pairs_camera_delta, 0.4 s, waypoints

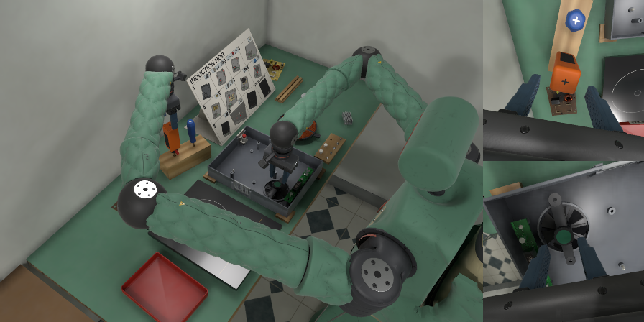R 130 55 1552, -1 66 75, -83 -42 37, 40. L -247 -140 1507, 0 66 75, 62 59 -52, 64. Base. Camera 1289, 0 -66 -75

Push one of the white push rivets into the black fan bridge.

R: position x=+58 y=-72 z=+14 rotation rx=+0.0 ry=+0.1 rz=-0.1 grip=-4 | L: position x=+0 y=-1 z=+0 | base forward=+0 left=+0 turn_left=+0.0
